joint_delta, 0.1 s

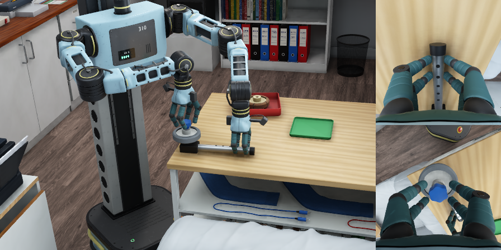R joints 79 17 -82 95 80 -96 -29, 441 -4 900, 0 0 -100, -25 97 0, 39, tips 19 -28 131, 19 28 131, -19 27 131, -19 -27 131. L joints 83 16 -100 54 -89 76 -11, 589 123 808, 0 0 -100, 64 -77 0, 18, tips 19 16 131, 19 -18 131, -19 -18 131, -19 17 131. Torso joints 656. Base. Camera 1891 -964 1769, -74 49 -45, 58 81 -6

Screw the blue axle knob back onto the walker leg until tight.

R521501479499519515159501t499499500i500501500m500500500r500500500 L502501501502501502501485t500487495i499522491m499525488r499478490 T499 B500500500
